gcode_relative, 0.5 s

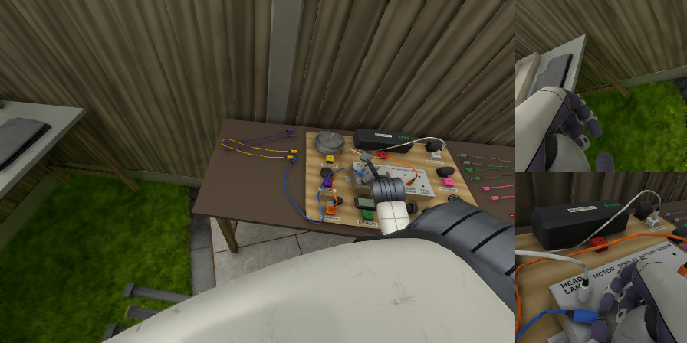R 345 -549 857, 47 -3 -88, 13 -99 10, 5, tips 18 33 105, 19 61 107, 7 44 64, -10 42 57, -22 41 52. L 391 469 1136, 0 0 -100, -100 1 0, 10, tips 17 -29 107, 18 -65 108, 6 -43 74, -10 -40 66, -21 -40 59. Base. Head -22 55. Camera 117 -27 1474, 53 -22 -82, -38 -93 0

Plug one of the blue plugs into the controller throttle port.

T1 G91 G1 X-1.0 Y0.4 Z5.9 A4.4 B-1.8 C-0.1 S6.7
T1 M100 (thumb) -0.5 -1.6 0.5
T1 M100 (middle) 0.0 -0.4 7.1
T1 M100 (ring) 0.1 -0.9 5.4
T1 M100 (little) 0.8 -1.0 5.5
T2 G91 G1 X0.0 Y0.0 Z0.0 A0.0 B0.0 C0.0 S10.0
